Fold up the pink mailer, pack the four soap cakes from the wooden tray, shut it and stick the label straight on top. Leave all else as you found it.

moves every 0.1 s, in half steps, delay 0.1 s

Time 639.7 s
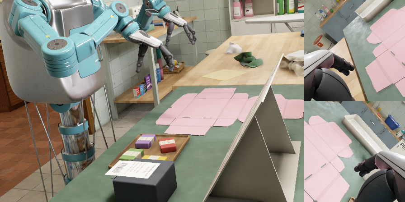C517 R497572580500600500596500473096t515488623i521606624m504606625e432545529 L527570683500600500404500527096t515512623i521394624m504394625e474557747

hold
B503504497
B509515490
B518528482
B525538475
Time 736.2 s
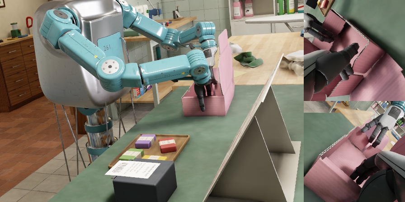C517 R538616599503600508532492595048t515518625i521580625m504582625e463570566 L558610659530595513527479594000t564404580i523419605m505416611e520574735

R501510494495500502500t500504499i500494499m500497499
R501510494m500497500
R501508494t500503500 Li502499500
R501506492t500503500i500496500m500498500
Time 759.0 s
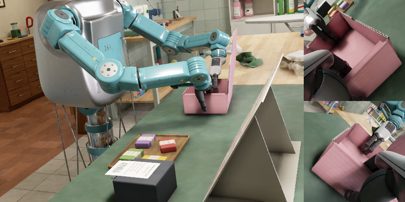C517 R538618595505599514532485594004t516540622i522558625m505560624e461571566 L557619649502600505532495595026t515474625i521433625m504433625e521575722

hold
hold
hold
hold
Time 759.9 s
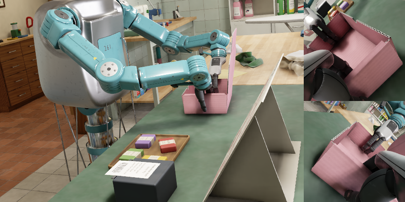C517 R538618596504599513532486594003t516540622i522558625m505560624e462571566 L557619649502600505532495595026t515474625i521433625m504433625e521575722

R500500500493500501500 L493496512500494500500
R501500503485500504500m500491495 L484492521500490500500
R502500505482500505500 L488482519497492501500
R502500505484500506500 L497470507
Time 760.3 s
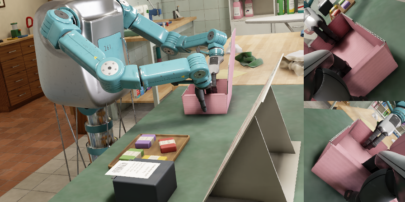C517 R538618596502600506532493594004t516540622i522558625m504559624e462571566 L555617652502600505527495596026t515474625i521433625m504433625e520576725

R502500501487500505500 L502454501497500501500
L500440500500500500500
R500500500497500501500 L499436502505500498500
L500440504510500498500
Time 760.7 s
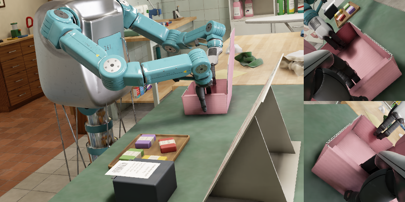C517 R538618596500600499532501595004t516539622i522557624m504559623e464569567 L554607652502600504527496596026t515474625i521433625m504433625e521574727

R500500500 L503458514510500498500
L505474524507500499500
L504490521
hold
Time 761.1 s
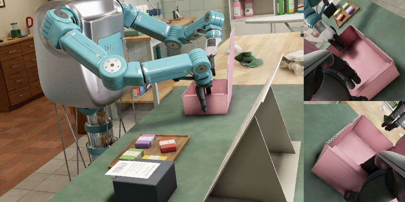C517 R538618596499600498532502595004t516539622i522557624m504559623e464569567 L555599656503599510526489596026t515474625i521433625m504433625e524570728

L500500500
hold
hold
R500504500 L496512498
R500506500 L494522498
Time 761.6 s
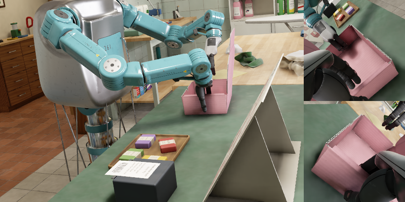C517 R538618596499600498532502595004t516539622i522557624m504559623e464569567 L555599656503599510526489596026t515474625i521433625m504433625e524570728

L496528498
L497528501
Rt502517493i498486494m500491495 L499528502
L499532502i500498501
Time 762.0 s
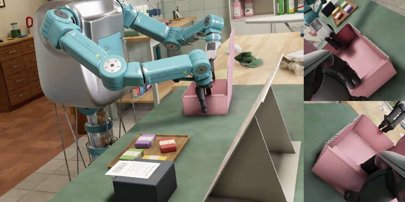C517 R538619596500600498532502595004t516539623i522557624m504559623e464569567 L554603656503600509526490596024t515474625i521435624m504434624e523572729

L500532504i500496502
Li500493503m500496503
L501530507i500491503
Li501489503m499494503
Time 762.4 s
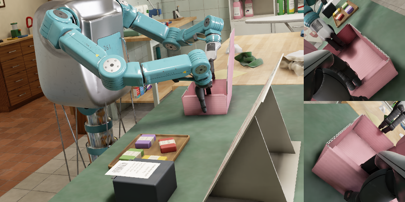C517 R538619596500600498532502595004t515539623i522557624m504558623e464569567 L554604655503600508527492596021t515474625i521439623m504436623e522572729

Li501488503m499493503
Li501487504m499492504
Li501486504
Rt502511496i498491496m501493496 Li501485504m499492504
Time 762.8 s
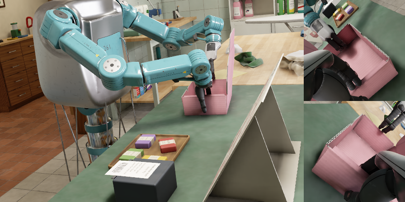C517 R538619596500600498532502595004t515539623i522557624m504558623e464569567 L554604655503600507527492596022t515474625i521438624m504435624e522572729

Rt502507498i499494498m501496498 Li501484503m499492503
Rt502505499i499496498m501498499 Li501483503m499491503
Rt502504499i500497499m500499500 Li501483503
Rt501503499i500498499m500500501 Li501482503
Ri500497499 Li501482502
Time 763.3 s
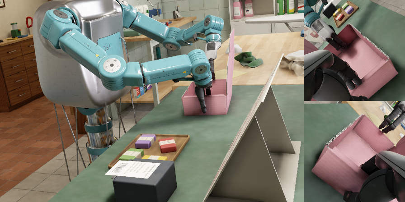C517 R538619596500600498532502595006t515537623i521558624m504559623e464569567 L554604656503600507527492596024t515474625i521437625m504434625e522572729

Li501481502m499491503
Rt501502500i500498500 Li501481502
Li501481503
Li501480503
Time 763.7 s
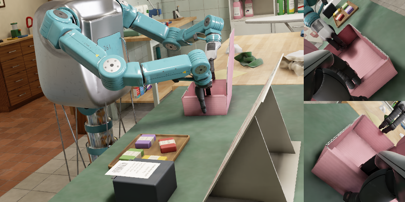C517 R538619596500600498532502595007t515537624i521558625m504560624e464569567 L555604656503600507527492596025t515474625i521435625m504432625e522572729

hold
L497526501t500502500i501477502m499490503
L494490493504498502500t500508499i500470500m499483502
L487456479499498502500t500513500i500462498m500479502
Rm500499500 L470454448488498503500t500513500i500481497m500481499
L453476421478498506500i500506500m501497498
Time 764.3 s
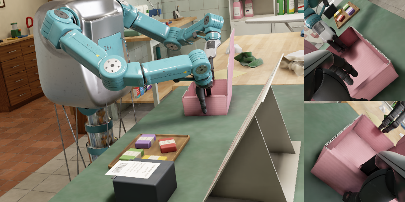C517 R539619596499600499532502595007t516536624i521558625m504559624e464569567 L553600654502600507526492596053t515480624i521408626m503417627e523571728

L446498409473498508500i500515501m500504498
R500502500 L445502405471498507500i500513501m500507499
L445504405471498507500m500504500
Rt500503499 L445504406471498507500
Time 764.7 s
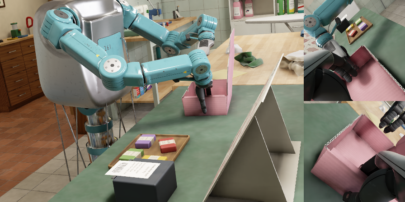C517 R538619596499600498532502595007t516536624i521558625m504559624e464569567 L543597635497599489524511596059t515489624i521415625m504415625e520576720

L445504406471498507500
L447508410471498507500
L461526433478500506500e474524475
L476540464488500503500e488510497
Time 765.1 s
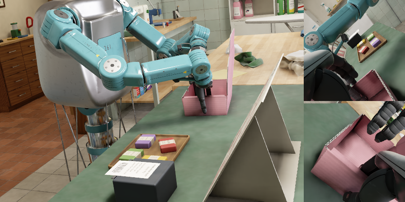C517 R538619596499600498532502595007t515536624i521558625m504559624e464569567 L531598615493595469522532592057t515489625i521417625m504417625e513583711

L491532485e497502507
L499512497
hold
hold
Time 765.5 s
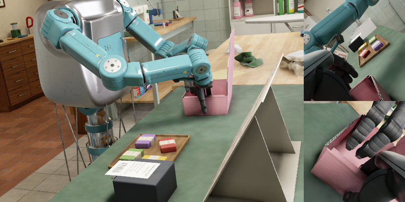C517 R538619596499600498532502595007t515536624i521558625m504559624e464569567 L528603609491593464522537590057t515489625i521417625m504417625e512584710

hold
L501510503
L500520504
L500526504
L499524502
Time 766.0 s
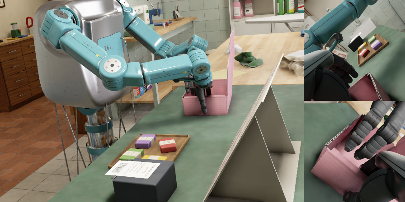C517 R538619596499600498532502595007t515536624i521558625m504559624e464569567 L528605610491593464522537590057t515489625i521417625m504417625e511585711

L500522500
L500518500
Rm500499500 L500518500
Li500503501
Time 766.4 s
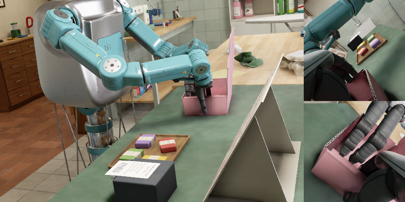C517 R538619596500600498532502595007t515536624i521558625m504559624e464569567 L528608610491592463522538590058t515489625i521414625m504417625e510586711

L500514500503500499500i499505501
L500512500i499507501
Li499508500
Ri500499500 Li500509500
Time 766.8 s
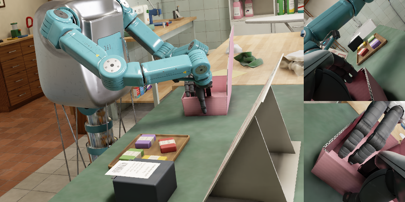C517 R538619596499600498532502595007t515536624i521557625m504559624e464569567 L528608610491592462522539589059t515489625i521413626m504417625e510586712

hold
L500504500i500508500
L500490500505502498500i499508500
Rm500499499 L501484498505504498500
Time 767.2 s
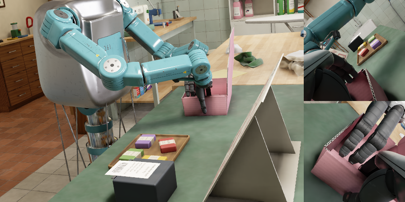C517 R538619596499600498532502595007t515536624i521558625m504559625e464569567 L528608610491592462521539589057t515489625i521417625m504417625e510586712

L501484494i500502500
L498498495i500496500
L497512497i501495500
L498522499
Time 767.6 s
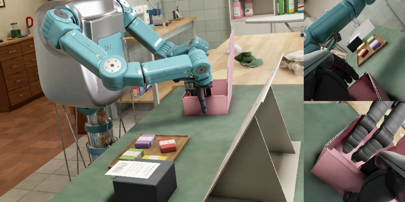C517 R538619596499600498532502595007t515536624i521558625m504559624e464569567 L528606609491593464523537590055t515489625i521421626m504417625e511585710

L500524500
L500526500i500499500
L500526500m500503500
hold
